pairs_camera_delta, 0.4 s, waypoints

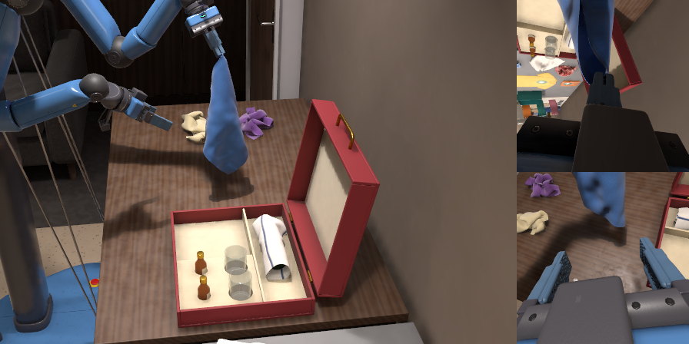R -285 -155 1870, 65 29 70, 56 45 -70, 94. L -113 -347 1890, 45 89 5, 86 -45 24, 2. Base. Camera 1172, 1 -85 -53

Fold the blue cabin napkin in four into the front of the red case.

R: position x=+0 y=+0 z=-1 rotation rx=-0.2 ry=+0.0 rz=+0.0 grip=-1 | L: position x=+0 y=+1 z=-1 rotation rx=+0.2 ry=+0.2 rz=-0.4 grip=-2 | base forward=+0 left=-1 turn_left=+0.0
